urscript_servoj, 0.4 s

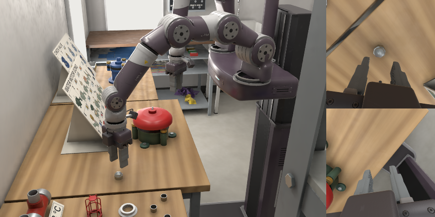R joints -16 6 44 122 -2 7 61, 286 -124 993, 0 0 -100, -69 -73 0, 34. L joints 16 58 18 64 1 40 23, 540 326 926, 0 -1 -100, 64 -77 0, 42. Torso joints 826. Base. Camera 487 1242 1545, -9 -90 -43, -99 11 -1
servoj([-0.2814, 0.1114, 0.7750, 2.1265, -0.0312, 0.1242, 1.0702]) # right
rq_move(162) # right
servoj([0.2808, 1.0174, 0.3172, 1.1103, 0.0098, 0.6975, 0.4024]) # left
rq_move(140) # left
set_torso([0.826])
set_base([0.000, 0.000, 0.0000])

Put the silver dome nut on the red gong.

servoj([-0.2819, 0.1118, 0.7749, 2.1258, -0.0333, 0.1255, 1.0727]) # right
servoj([0.2948, 1.0596, 0.3065, 1.0709, 0.0039, 0.6958, 0.4015]) # left
